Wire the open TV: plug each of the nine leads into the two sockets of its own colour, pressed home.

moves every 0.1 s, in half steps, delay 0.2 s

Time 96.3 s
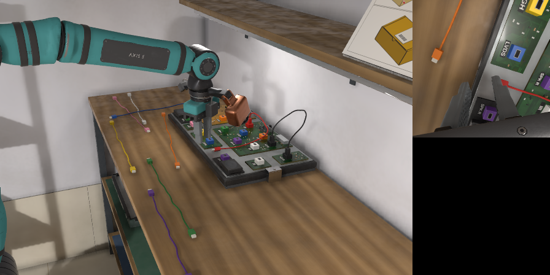C525 R495636543503600499545500589030

R531482524464418504500
R545486524464422506500
R551492523466430508500
R553496521469438510500
R547504516473450513500
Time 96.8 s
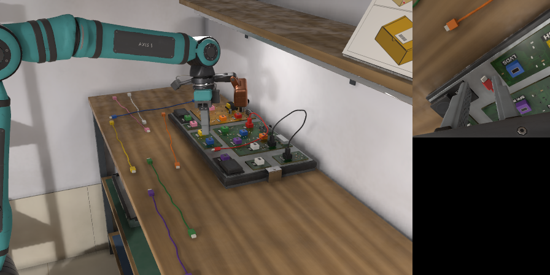C525 R502634548506597476493524597030

R538516506479464511500
R524520499486478509500
hold
hold
hold
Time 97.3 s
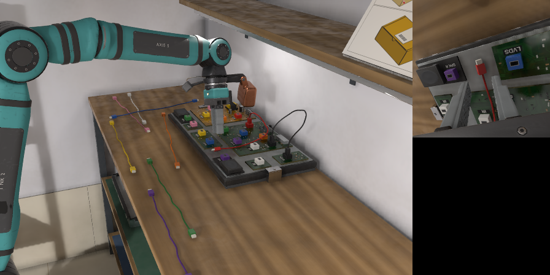C525 R508637549505594466472534590030

hold
R498518496490496491495
R499536490485494485500
R501548486485494485500
R501544484
R503534484
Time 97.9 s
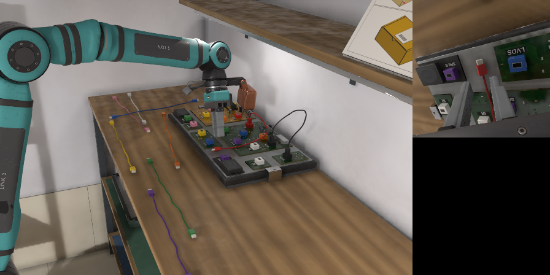C525 R509640548510592462472539588025

R503526488
R500514492
R500506496
hold
hold
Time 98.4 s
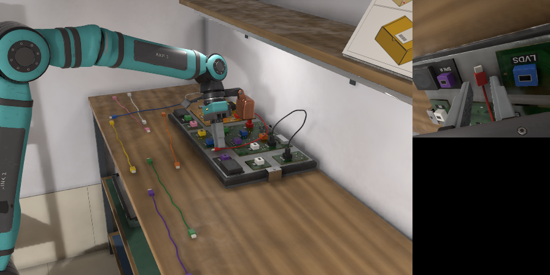C525 R509647546513591460472542586025

R498498500500500500475
hold
hold
hold
hold
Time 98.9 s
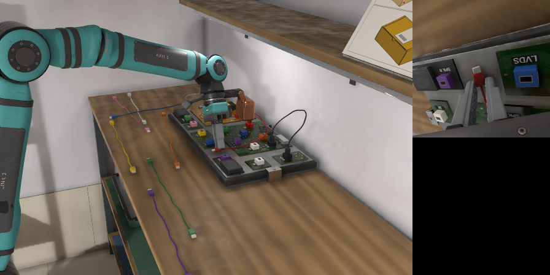C525 R509647546513591459472542586013

hold
R502474506502500494500
R505452516507498488500
R515438551513494479500
R526438585520490471500
R528442616528486463500
R525440631534484456500
R519434637539482452500
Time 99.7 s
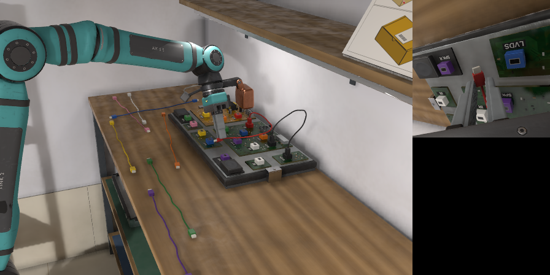C525 R512638554524591466474540588013

R517430641543480450500
R519432643547480452500
R524440645548480456500
R538460646548480460500
R555482645546482466500
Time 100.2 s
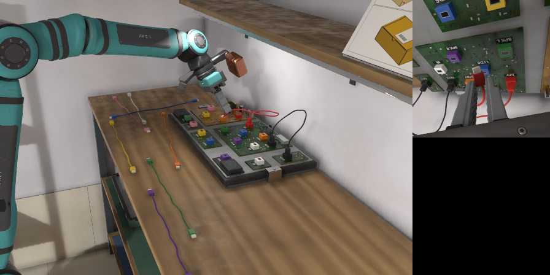C525 R517626581554584494473524593013

R567510634542484472500
R570530618535488480500
R565548592527490485500
R555556569518492491500
R538558544510494497500
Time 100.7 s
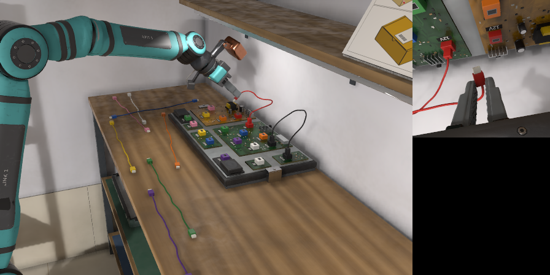C525 R528626607569570521467505594013

R521554523
R507538510
hold
hold
R500500498500500502500
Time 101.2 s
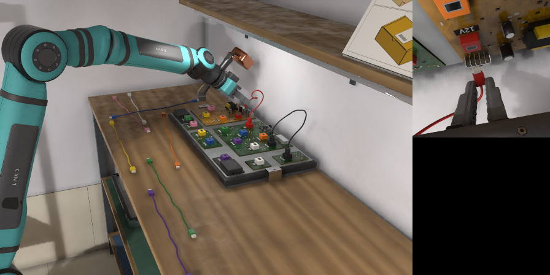C525 R535636614570566527464500593013

hold
hold
hold
hold
R498498500
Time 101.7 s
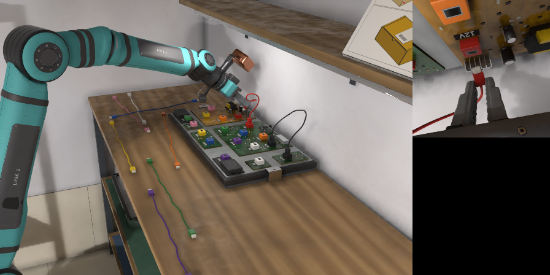C525 R535637614569567527464500593013

hold
hold
hold
R498508498500500500507
R496520498
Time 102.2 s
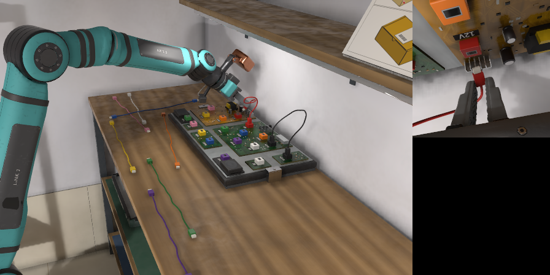C525 R535637614569567527464500593013

R496526498
R494522498
R488510495
R480498493
R478492491
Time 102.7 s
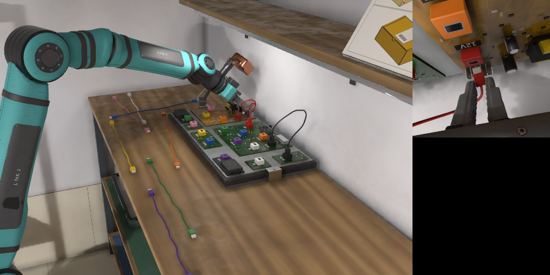C525 R534641614569567527464500593014

R478490491
R480492491
R480492491
R484486493
R488478493
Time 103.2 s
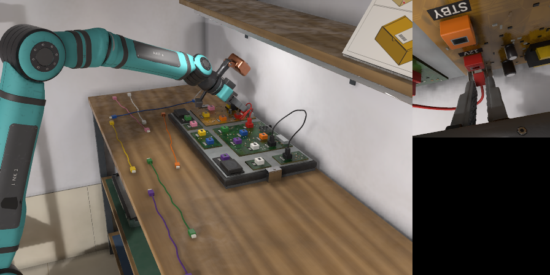C525 R530640613569567527464500593013

R484480493
R478486491
R480494491
R486500493
R494506496
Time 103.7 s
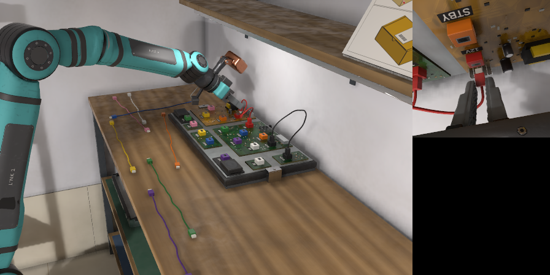C525 R527637612569567527464500593013

R498510498
R498510498
hold
hold
hold
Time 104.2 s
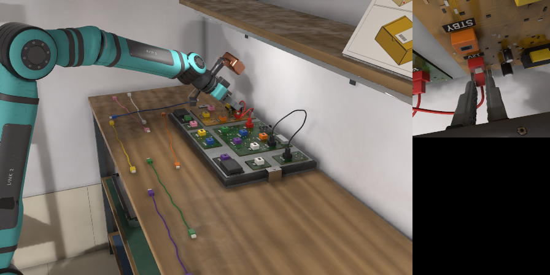C525 R526639611569567527464500593013

R500502500
hold
R502502500498500502490
R504502500495500512500
R504506500491500522500
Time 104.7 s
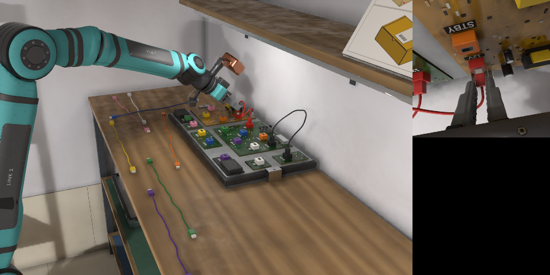C525 R526639611569567527464500593013

R504514500493500522500
R502522500
R500524500500500498500
R498522498505500486500
R496522498507500478500
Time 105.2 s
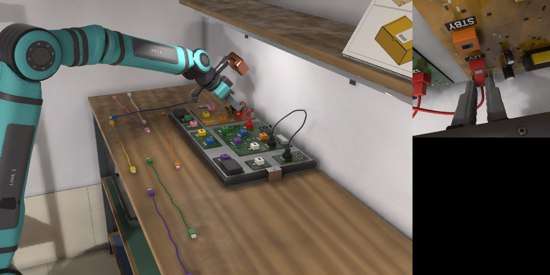C525 R527639611563573525464500593013

R496522498509500474500
R496516498509500474500
R496512500509500478500
R500510500502500498500
R502506500493500518500
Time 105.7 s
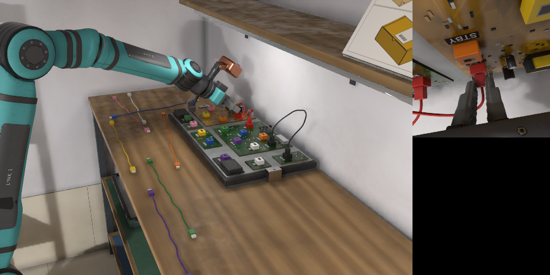C525 R526641611575559529464500593013

R502504502491500526500
R502504502493500520500
hold
hold
hold
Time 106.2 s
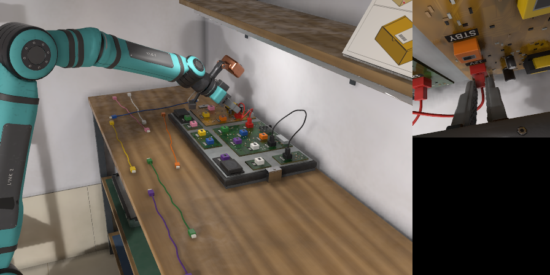C525 R526641611569567526464500593013

R502504500500498502500
hold
hold
hold
hold
R500500500500500500517
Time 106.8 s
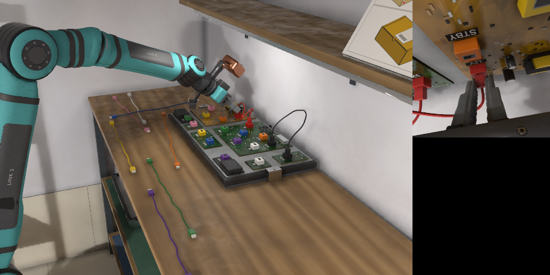C525 R526641611569568527464500593013

R500498500
hold
R496490498
R478470491502498500500
R461448484504498498500
R441424477506496494500
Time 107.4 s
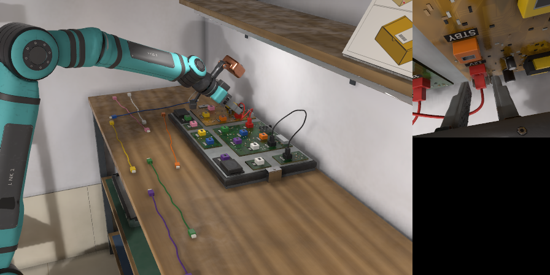C525 R526641611569568527464500593030

R427410472508498494500
R417406472514510503500
R409410475521524515500
R405430487526540531500
R402454503532550542500
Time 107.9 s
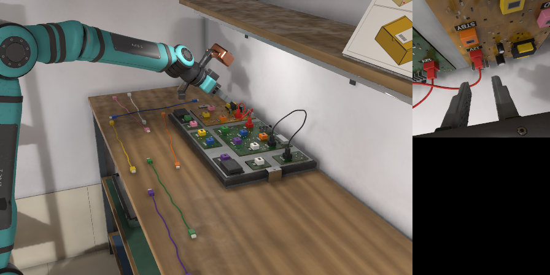C525 R512625607570566529467493594030

R403484521531558550500
R408504533531560554500
R414518542529562558500
R420522544529564558500
R422524546529564558500
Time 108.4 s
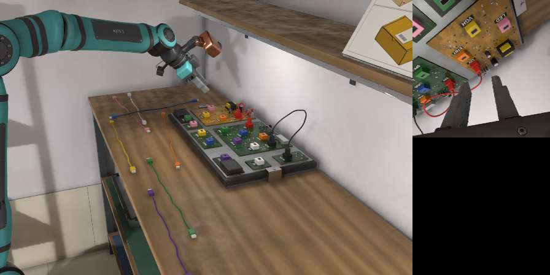C525 R496620609558578522504470595030

R422524546529566556500
R421524548527566555500
R419524550527566555500
R419528552525564555500
R419536552523564555500
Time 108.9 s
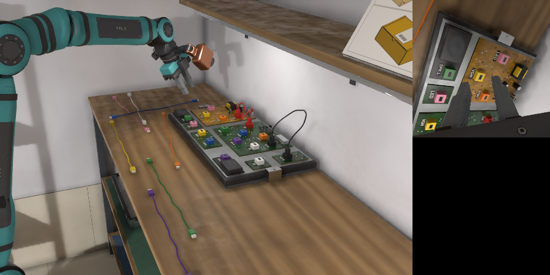C525 R479626620532593519560464572030

R419542550519562555500
R423550548515558553500
R432558543508550546500
R444560537504542540500
R458558528498532532500
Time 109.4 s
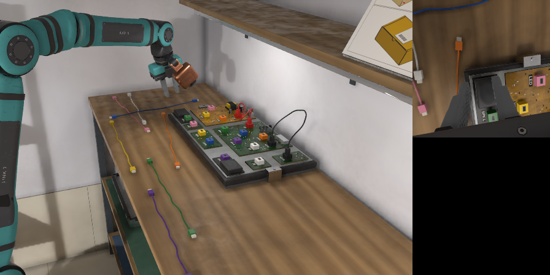C525 R465633629509597523590482539030

R473552519497522524500
R485536511
hold
R498506500
hold
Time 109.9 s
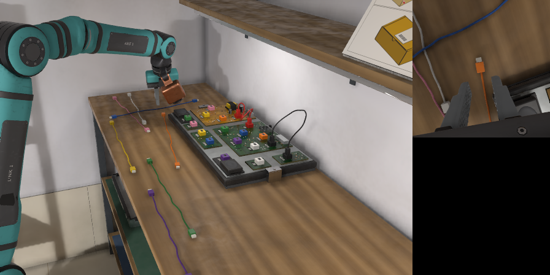C525 R459644634496597522598499521030

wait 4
R500496496
hold
hold
R502520500500504500500
R502542506500508500500
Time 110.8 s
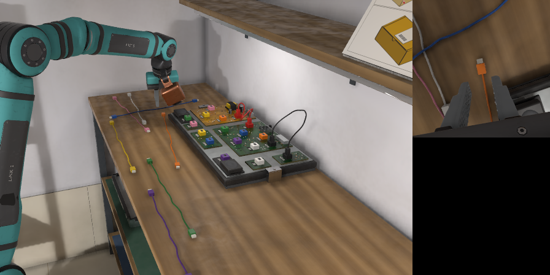C525 R458644634495597522598500521030

R500556508
R498552508500506502500
R498538506
R498526504500502500500
R500516502
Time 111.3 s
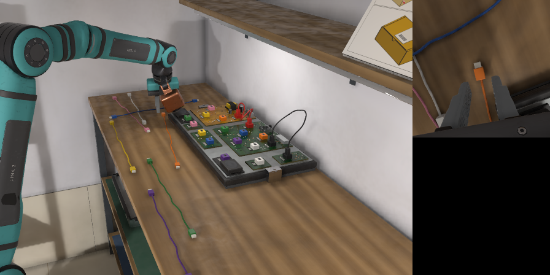C525 R459653635496597522598500518030

hold
hold
hold
R498498498500500500470
hold
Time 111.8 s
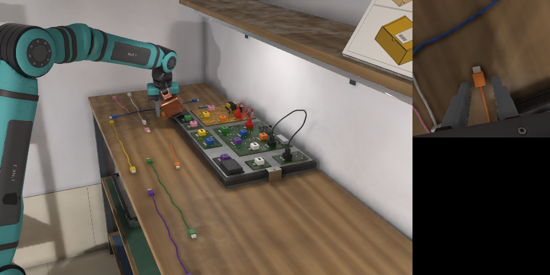C525 R459656636496597522599500517030

hold
R500496498
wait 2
R500474494506494494500
R501452490513488489500
R499428476521472475500
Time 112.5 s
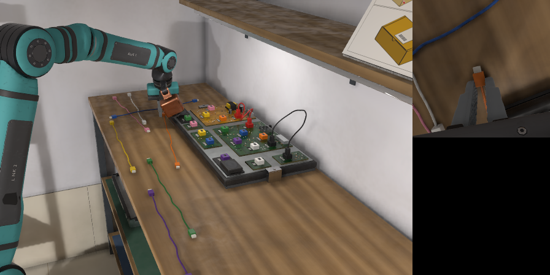C525 R459655636496597522598500518013

R498416462526458465500
R497410446524446455500
R498406432523440451500
R502404420517438447500
R509402410513438445500
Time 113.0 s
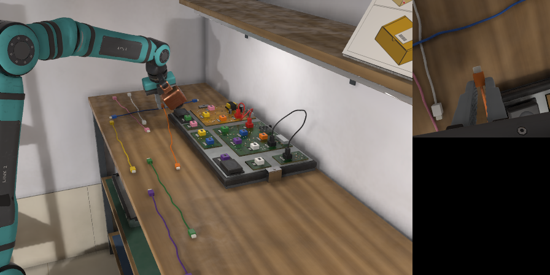C525 R458642630508593535590478539013

R523404401505442440500
R539410396501444440500
R562422393493450440500
R586436392487454439500
R607456399481458441500
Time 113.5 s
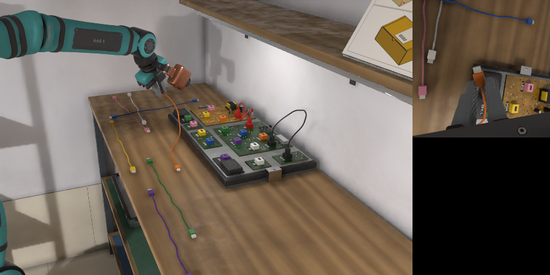C525 R462624613525584548553447567013

R625472406477462443500
R639488415471466444500
R648500422469468446500
R652510430467470448500
R656516434465472450500
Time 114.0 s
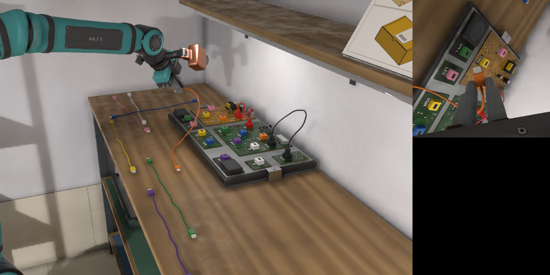C525 R487617593545578545506447585013

R657522438464474452500
R661526442464476454500
R661530446464478458500
R659534448466480462500
R653538452468484468500
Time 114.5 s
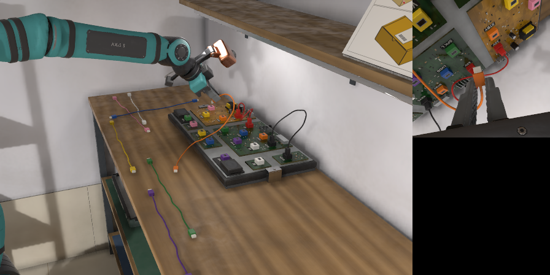C525 R514621582559571538479469593013

R645540453471488474500
R630542459475490481500
R610544466481494485500
R579546474484496491500
R551548483490498497500
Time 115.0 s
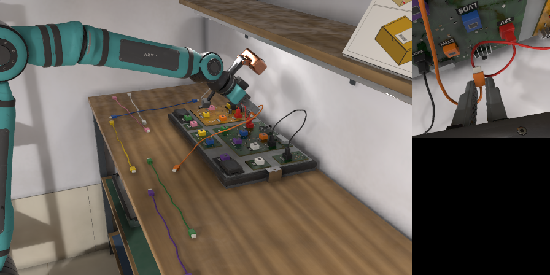C525 R543629572568567530465493594013

R524536491
R510518497496500500500
hold
hold
hold
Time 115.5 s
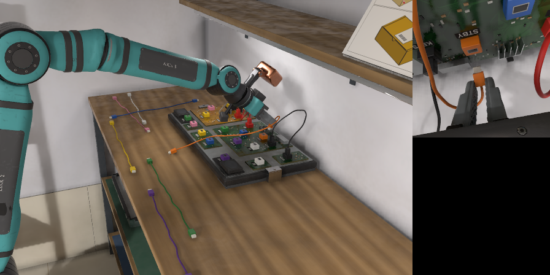C525 R552636570569567527464500593013

R498498500
hold
hold
R496498500
R496498502
hold
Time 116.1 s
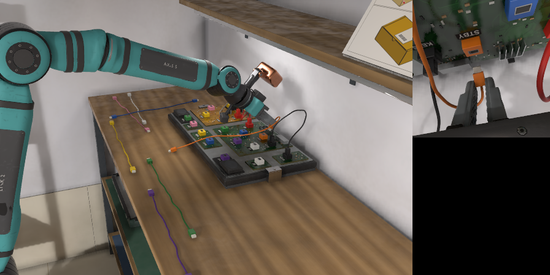C525 R552636570569567527464500593013

hold
hold
hold
R494508500500500500507
R492518500
R492524500
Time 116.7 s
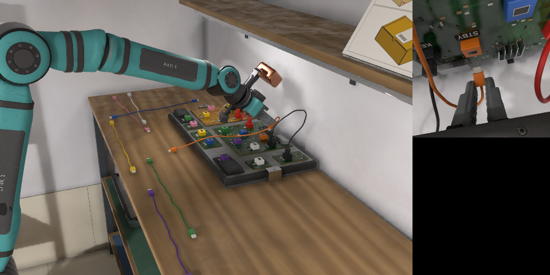C525 R551637570569567527464500593013

R492520498
R486510495
R480500493
R476494491
R476492491
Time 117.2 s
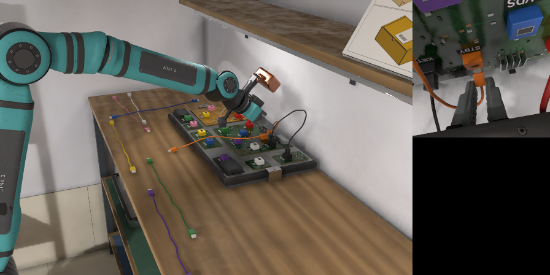C525 R550640569569567527464500593013

R480486493500500502507
R486478495
R482478493
R476484491
R478492491
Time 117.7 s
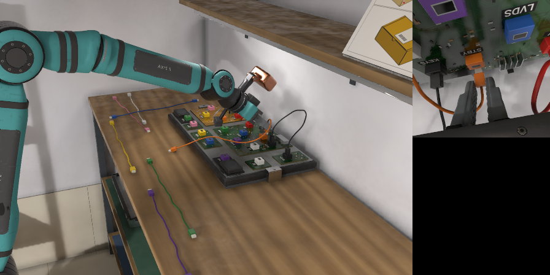C525 R546638568569567527464500593013

R486498495
R494506498
R496510500
R498510500
hold
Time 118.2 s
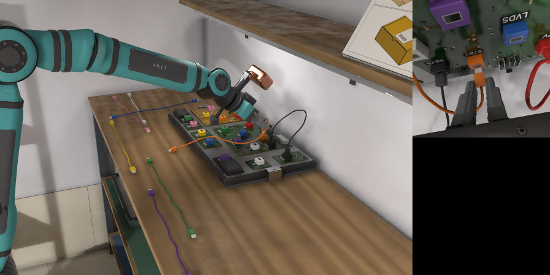C525 R544638567569567527464500593013

hold
hold
R500502498496500508490
R500504500493500516500
R500512500493500516500
R500520500
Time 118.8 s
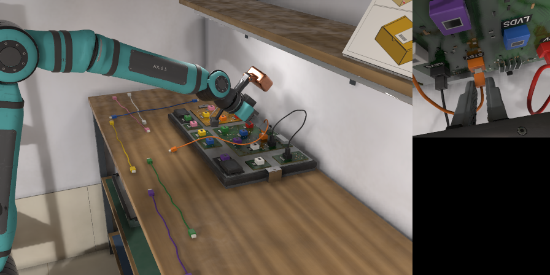C525 R544639567568569526464500593013

R498522498500500498500
R496524498505500486500
R494522498507500478500
R494516498509500476500
R496510500502500492500
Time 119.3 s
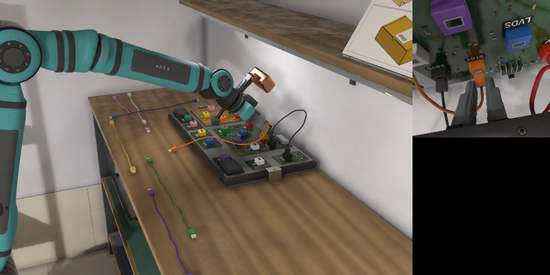C525 R544640567569568526464500593013

R498506500497500510500
R500504502493500518500
hold
hold
hold
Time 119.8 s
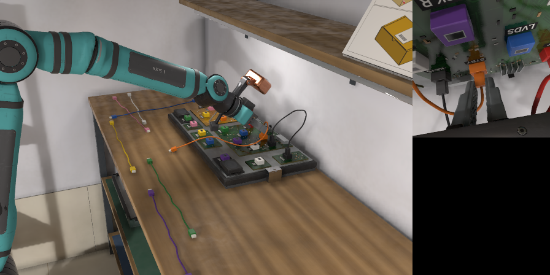C525 R544641567570566527464500593013

hold
hold
R496500500500498502517
R496498500
R498496500
R496488498
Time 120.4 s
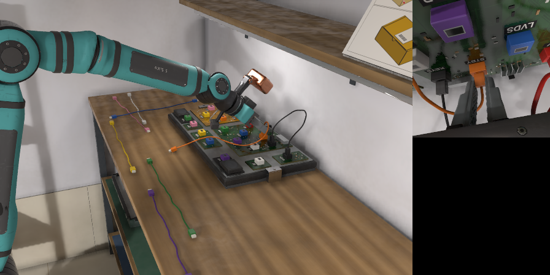C525 R544641567569567527464500593028

R480470493502500498500
R461446486502500496500
R435420477502504500500
R411408471497508510500
R383428474492514532500
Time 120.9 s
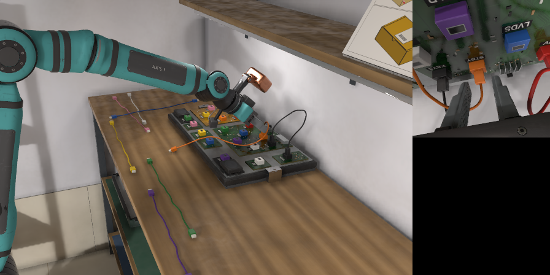C525 R541637566569567527463500593030

R361454479485518549500
R344474490485518565500
R336482495484518573500
R332492499484516579500
R334502501486512581500
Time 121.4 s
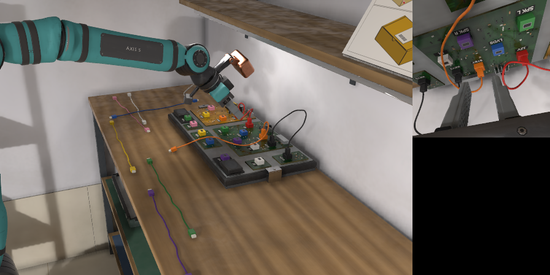C525 R518626562552584517473498596030

R346528500484508581500
R364552501484506577500
R390570498482504569500
R414576498483504559500
R438572497486502545500
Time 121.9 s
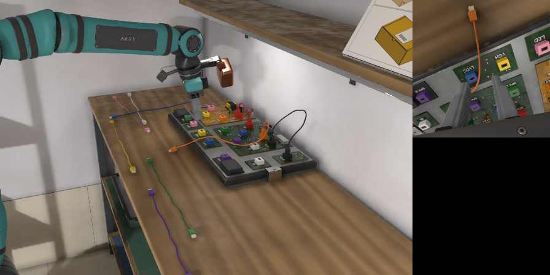C525 R488630562505600505483496598030

R458562496488502533500
R476544497
R488522497495500512500
hold
R498502500500500502500
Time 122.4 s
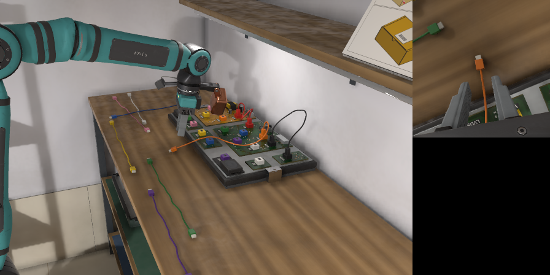C525 R478643562479598497485500599030

hold
R498498498
hold
hold
hold
hold
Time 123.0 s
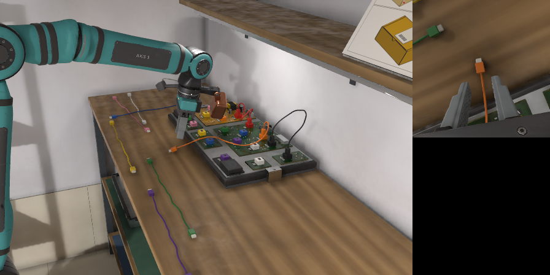C525 R478643562478597497485500599030

R498498498
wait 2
R490520497501502486500
R482540497503506474500
R480552497503506474500
R484548497503504482500
R492540500
R494530500
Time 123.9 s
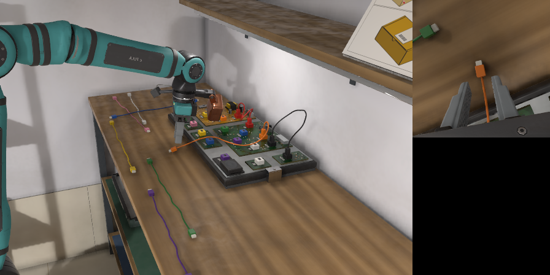C525 R475650561489599498487500599030

R496518498
hold
hold
hold
R498498500500500500470
